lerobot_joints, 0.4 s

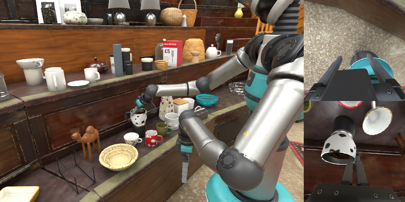R joints 42 19 -34 57 6 -58 54, 624 -266 165, 60 -26 -76, 47 88 6, 7. L joints 29 37 -66 114 41 -92 66, 277 93 110, 0 0 -100, 0 -100 0, 80. Torso joints 20. Camera 251 692 631, 24 -90 -35, -97 -25 -1
{"right_j1.pos": 42.0, "right_j2.pos": 19.3, "right_j3.pos": -34.1, "right_j4.pos": 57.0, "right_j5.pos": 6.2, "right_j6.pos": -57.9, "right_j7.pos": 53.6, "right_grip.pos": 9, "left_j1.pos": 29.3, "left_j2.pos": 36.6, "left_j3.pos": -66.2, "left_j4.pos": 114.3, "left_j5.pos": 41.1, "left_j6.pos": -92.0, "left_j7.pos": 66.3, "left_grip.pos": 100, "t1.pos": 19.8}

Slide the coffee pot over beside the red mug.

{"right_j1.pos": 34.2, "right_j2.pos": 32.5, "right_j3.pos": -35.7, "right_j4.pos": 71.5, "right_j5.pos": 28.7, "right_j6.pos": -48.9, "right_j7.pos": 27.9, "right_grip.pos": 0, "left_j1.pos": 29.3, "left_j2.pos": 36.5, "left_j3.pos": -66.2, "left_j4.pos": 114.3, "left_j5.pos": 41.1, "left_j6.pos": -92.1, "left_j7.pos": 66.3, "left_grip.pos": 100, "t1.pos": 19.9}
